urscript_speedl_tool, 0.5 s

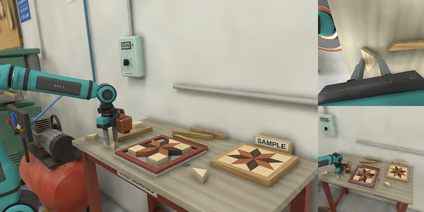R -250 409 1134, 0 100 0, 64 0 77, 36. Camera 1291, -2 22 97, 100 7 0

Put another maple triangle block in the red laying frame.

speedl(in_tool([-0.006, -0.001, -0.065, 0.00, 0.00, 0.00]), a=5)
rq_move(193)
